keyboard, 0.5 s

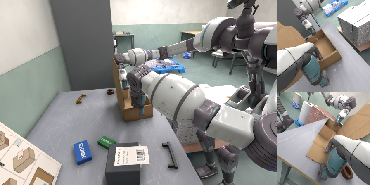R -110 493 1031, 2 99 -11, 26 -11 -96, 30, tips 24 23 134, 25 92 135, 9 54 93. L -9 438 656, 0 100 -8, 27 -8 -96, 28, tips 24 -24 133, 25 -92 135, 9 -54 92. Base. Camera 496, -1 44 90, 100 2 0

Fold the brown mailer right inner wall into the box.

R> d4 r44 s13 k6 l2 x3 thumb 0 1 -1
